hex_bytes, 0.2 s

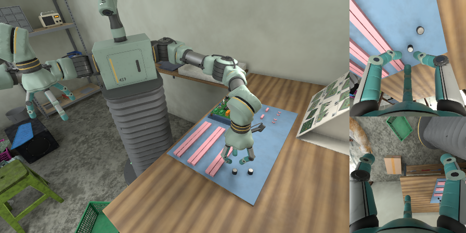R -470 307 530, 0 100 0, 96 0 28, 142, tips 0 -82 147, 71 41 147, -71 41 147. L 165 535 430, -1 100 1, 76 1 -65, 30, tips 0 23 146, 20 -11 146, -20 -12 147. Base. Camera 624, -7 59 80, 99 12 0

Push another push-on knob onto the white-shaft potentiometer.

8008008008008008000008008008008008008008008008007E98158E6800800800C9C800800800800800800800800800800800800
